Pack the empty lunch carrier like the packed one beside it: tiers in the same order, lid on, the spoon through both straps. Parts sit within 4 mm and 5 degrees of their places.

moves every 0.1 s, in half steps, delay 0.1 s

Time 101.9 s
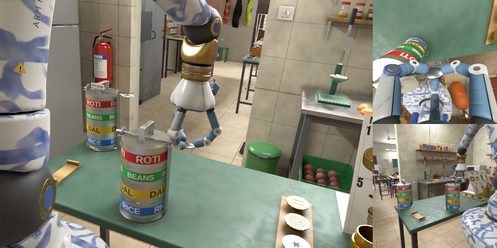C521 R506571396497600497546498411028t500478633i518511632m481511633e456475345

Rt500497500i503502500m497502500
Rt500495500i505503500m495502500
Rt500491501i508505502m492505501
Ri507504501
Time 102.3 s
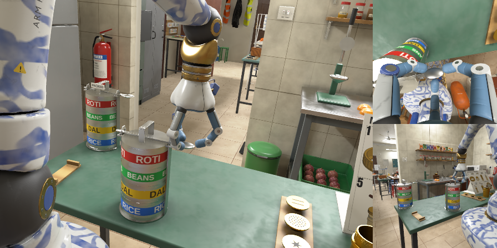C521 R506571396497600497546498411039t500472633i524514633m476514634e456475345

Rm496503500
Rm498501500
R500492500
R500476500
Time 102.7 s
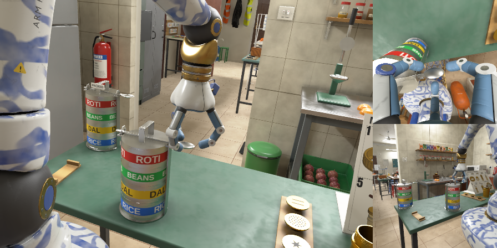C521 R506570396497600497546498411049t500467634i528516634m472517634e456475345

R504456499501500499500
R508436497503500497500
R517424494
R527424490501500499500
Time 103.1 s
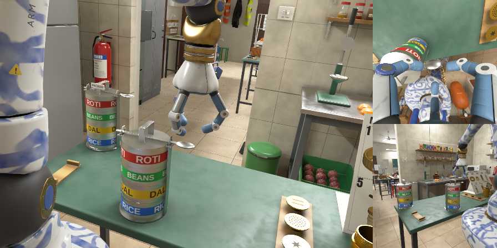C521 R507559396499600498545499411049t500467634i528516634m471517634e456473340

R530436490501500499500
R523450492500500497500
R514468494
hold
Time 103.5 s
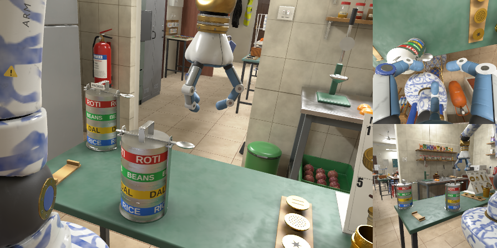C521 R513546394500600499545499411049t500467634i528516634m471517634e457473336

hold
hold
hold
hold
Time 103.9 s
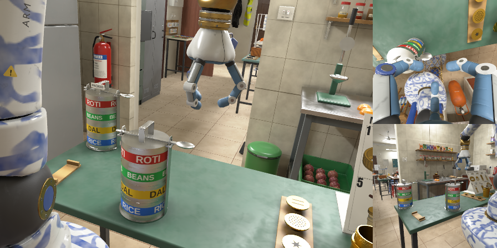C521 R513546393500600499545499411049t500467634i528516634m471517634e457473336

hold
hold
hold
hold
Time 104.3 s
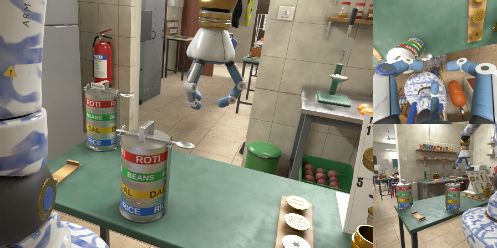C521 R513546393500600499545499411049t500467634i528516634m471517634e457473336

hold
hold
hold
hold
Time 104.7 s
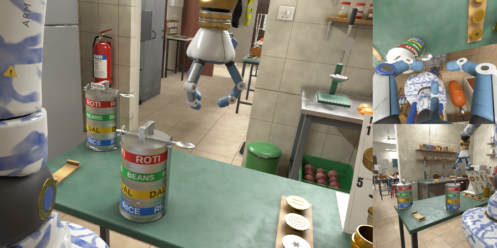C521 R513546393500600499545499411049t500467634i528516634m471517634e457473336

done
